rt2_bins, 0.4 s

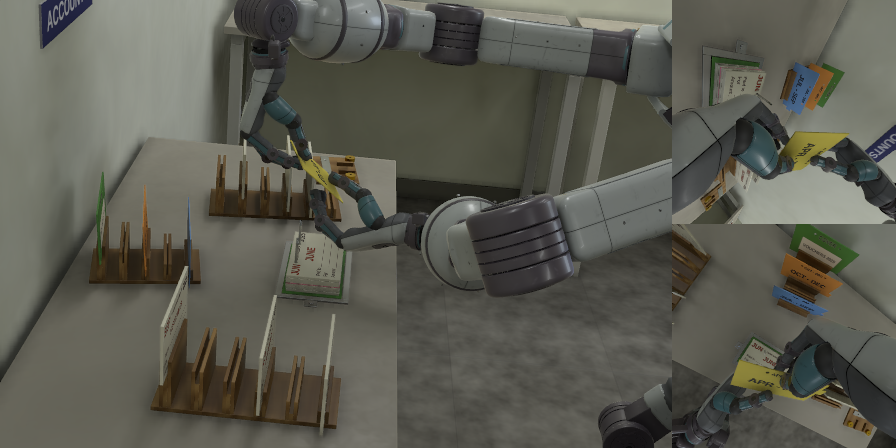R 798 -55 223, -70 0 -71, 71 0 -70, 0, tips 14 50 152, 34 62 153, 7 67 154. L 741 -53 166, 66 -59 47, -61 -5 79, 22, tips 21 -37 154, 30 -79 155, 6 -80 155. Base. Camera 710 1671 907, 1 -91 -42, -100 -5 8

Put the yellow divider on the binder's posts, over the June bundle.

0 128 128 128 128 128 128 255 128 128 128 128 128 128 128 128 128 116 124 119 133 127 140 209 128 128 128 128 128 128 128 128 128 128 128 128
